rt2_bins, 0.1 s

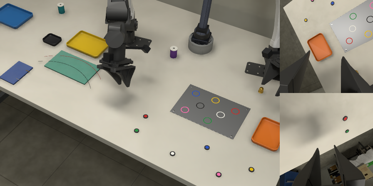R 389 -180 95, 49 10 -86, 29 92 28, 36. L 315 296 166, 43 -14 -89, -75 -61 -26, 75. Camera 1313 231 1103, -64 -25 -72, -35 94 -1

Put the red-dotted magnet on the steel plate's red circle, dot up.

0 133 137 125 120 123 149 133 128 128 128 128 128 128 0
